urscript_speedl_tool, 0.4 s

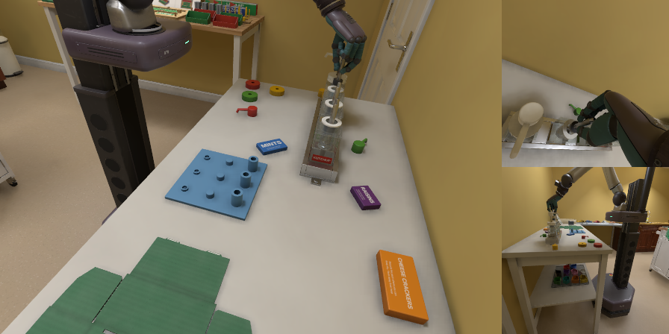R 261 234 734, 0 100 0, 80 0 -59, 5, tips 15 34 125, 24 54 126, 7 54 126, -10 41 61, -21 40 55. Base. Camera 1289, 4 63 78, 100 -7 0

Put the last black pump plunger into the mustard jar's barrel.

speedl(in_tool([0.000, 0.001, 0.004, 0.05, -0.01, 0.00]), a=5)
rq_move(255)
set_thumb([0.000, 0.000, 0.000])
set_index([0.000, 0.000, 0.000])
set_middle([0.000, 0.000, 0.000])
set_ring([0.000, 0.000, 0.000])
set_little([0.000, 0.000, 0.000])
set_base([0.000, 0.000, 0.000])
